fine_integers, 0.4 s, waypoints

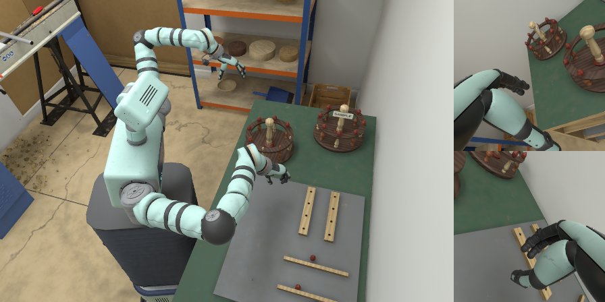R 530 -96 1012, 0 0 -100, 99 12 0, 28, tips 12 19 105, 20 60 105, 6 60 106. L 401 370 1147, 0 0 -100, -100 0 0, 81, tips 13 10 103, 18 -89 104, 3 -90 105. Base. Camera 396 -815 2014, -3 66 -75, 100 -4 -8
52983,-9554,101228,-20890,-23456,-62,2796,1235,1909,10452,2037,5958,10502,552,5974,10553,40095,36975,114726,-22171,22253,-28,8060,1274,1033,10331,1778,-8907,10424,343,-8957,10524,0,0,0

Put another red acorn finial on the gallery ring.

58084,-22812,98674,-22716,-21767,72,2829,1254,1958,10453,2035,5964,10500,549,5980,10549,40087,36961,114719,-22170,22243,-3,8060,1274,1033,10331,1781,-8907,10425,343,-8957,10524,1,-3,-2
